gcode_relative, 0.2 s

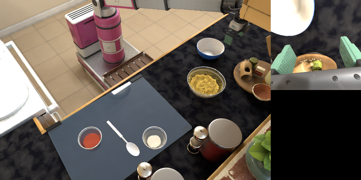R 963 159 1060, 1 0 -100, 0 100 0, 91. Camera 1335 -764 1790, -49 35 -80, 63 77 -4

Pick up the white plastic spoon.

G91 G1 X-2.3 Y-27.1 Z-1.6 A0.2 B-2.2 C0.0 S87.0
